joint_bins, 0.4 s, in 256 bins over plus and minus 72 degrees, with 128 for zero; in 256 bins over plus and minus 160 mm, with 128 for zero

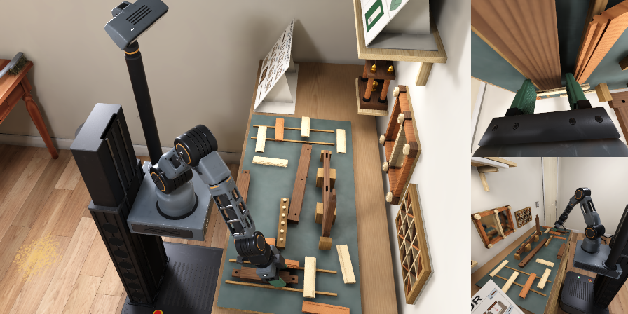R joints 39 28 117 61 21 86, 467 -248 47, 50 1 -87, -1 100 1, 53. Torso joints 502. Base. Camera 477 -956 1322, -13 68 -72, 99 16 -3

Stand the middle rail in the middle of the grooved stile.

128 129 128 128 127 128 83 128 128 128 128
